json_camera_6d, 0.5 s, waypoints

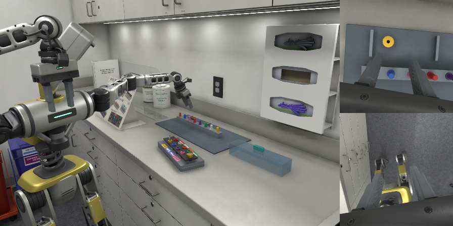R -306 -23 770, 4 95 31, -63 26 -73, 47. L 119 -50 1726, 41 79 45, 44 26 -86, 46. Base. Camera 610, -4 -95 -31
{"right": {"position": [-0.306, -0.023, 0.770], "rotation": [0.774, 0.167, -0.610, -0.631, 0.261, -0.730], "gripper": 0.047}, "left": {"position": [0.119, -0.050, 1.726], "rotation": [0.800, -0.551, 0.237, 0.436, 0.263, -0.861], "gripper": 0.046}, "base": [0.000, 0.000, 0.000]}

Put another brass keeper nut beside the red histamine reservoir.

{"right": {"position": [-0.306, -0.023, 0.770], "rotation": [0.774, 0.167, -0.610, -0.632, 0.261, -0.730], "gripper": 0.047}, "left": {"position": [0.117, -0.035, 1.751], "rotation": [0.743, -0.590, 0.316, 0.537, 0.244, -0.808], "gripper": 0.046}, "base": [0.000, 0.000, 0.000]}
